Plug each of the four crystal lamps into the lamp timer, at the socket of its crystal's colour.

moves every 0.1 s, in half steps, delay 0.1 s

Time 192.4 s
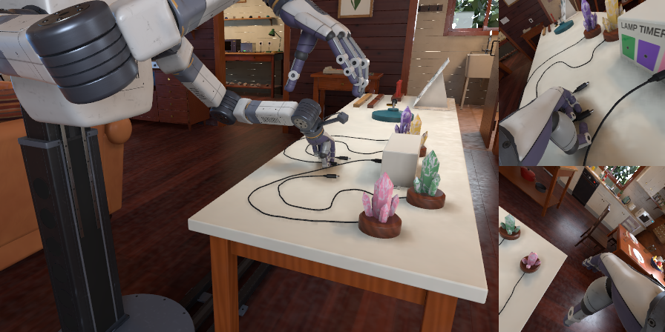C519 R529520405500600500590500456096t515488623i521606624m504606625r487607622l472604602e450504364 L564601534519598491456500410011t517471606i518434608m506457574r490460566l479461560e479558569

Li500505500
Li500505500
Lt500498500
Li500505500
Lt500497500i500505500
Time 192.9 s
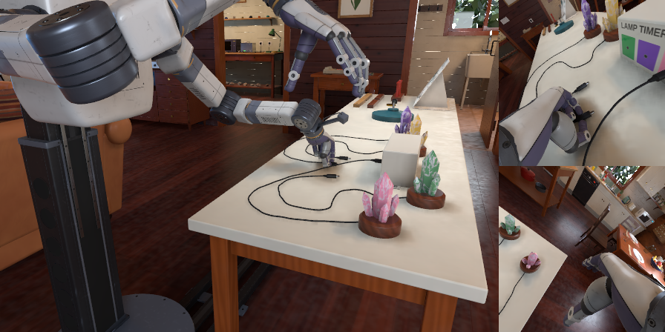C519 R529520405500600500590500456096t515488623i521606624m504606625r487607622l472604602e450504364 L564601534519598491456500410003t517467606i518442608m506457574r490460566l479461560e479558569

Lt501497499i501504498r500500499l500500499
Lt502492496i502508495m500500497r500500497l500500498
Lt502487493i503511492l501500497
L500502500t501488494m500500497r500500497
L500490500t501487494i500512494m500500497r500500497l501499497
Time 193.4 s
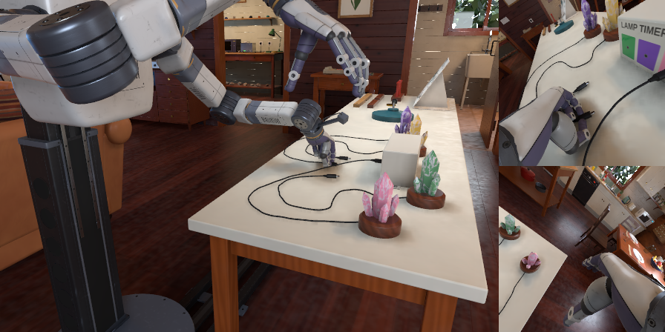C519 R529520405500600500590500456096t515488623i521606624m504606625r487607622l472604602e450504364 L564601534519598491456500410000t518465605i523444606m506457571r491460563l479461557e479558569

L502476501m500500497
L516460498t503492497i497508497m500500497r499500497l500500498
L536454494500498500500t503495498i500505498m500500497l500500498e532484486
L561458490m500500497r500499497l500500498e549484469
L582466488500496500500m500500497l500499498e558484454
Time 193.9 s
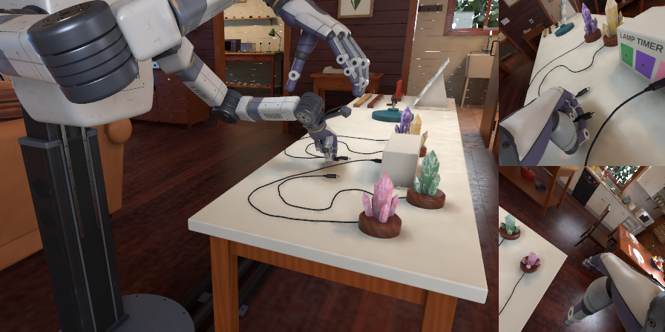C519 R529520405500600500590500456096t515488623i521606624m504606625r487607622l472604602e450504364 L568594533518598491457500410000t517465606i519444608m506457566r490460559l479461554e484555566

L592480486m500499498r500499498
L592490484501496498500
L582500484t501493496i501507496m500499499r499499499l500499499
L571504483t501491495i501508495m500499499
L552508486500498500500t502490495i502509494r500499499l500499499
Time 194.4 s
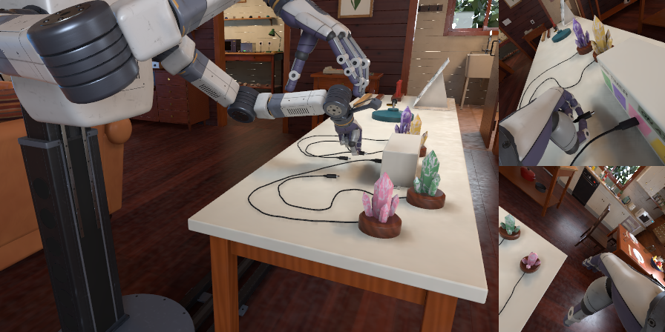C519 R530520405500600500590500456096t515488623i521606624m504606625r487607622l472604602e450504364 L588591530519598492459500409001t518465606i519444608m506456563r490458557l478459552e497552552

L536508488t502489495i502510494r500499499
L518506493t502488494i503511494
Lt501492496i501508496
Lt501495498i498505497
Li496505497
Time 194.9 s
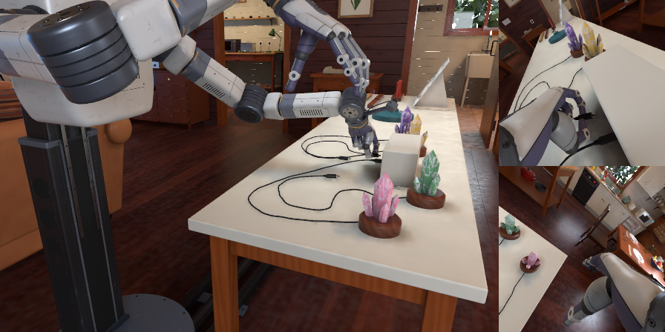C519 R530520405500600500590500456096t515488623i521606624m504606625r487607622l472604602e450504364 L594592528518598492459500409000t517465606i522444608m506455563r490457556l478458551e500551547

Li500505497
hold
hold
Lt501496498i501504498
Lt501497499i501503499
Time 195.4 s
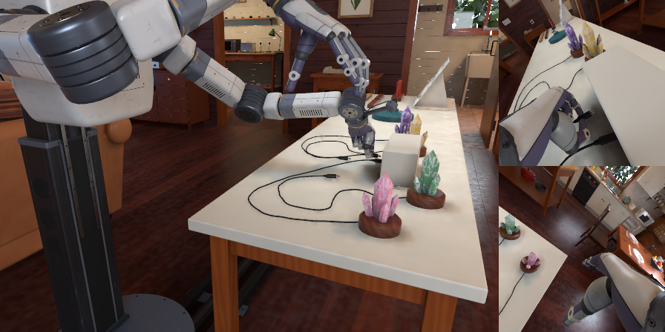C519 R530520405500600500590500456096t515488623i521606624m504606625r487607622l472604602e450504364 L594592528519598492459500409001t518465606i519444608m506455563r490457556l478458551e500551547

Lm500500501r500500501l500500501
Lt500498499i500502499m500500502l501500501
Lm500501502r500501502l501501502
Lm500501502r500501502
Lm500501502r500501502l500501502
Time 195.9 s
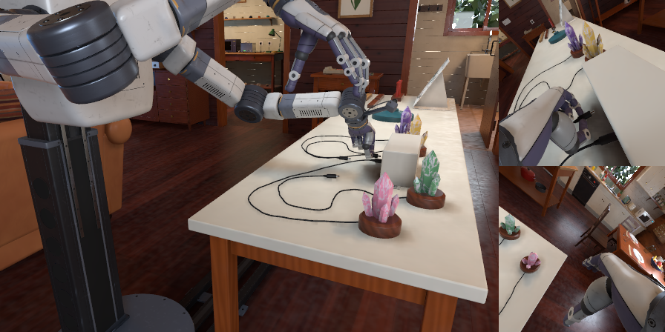C519 R530520405500600500590500456096t515488623i521606624m504606625r487607622l472604602e450504364 L594592528519598492459500409002t518466606i519443608m506456565r490458558l479459553e500551547

Lt501496498i501504498
Lt501494497i501506497m500499500r500499499l500500499
Lm500499498l500499498
Lt501493497i501507497r500499498
Lm500500498r500499498
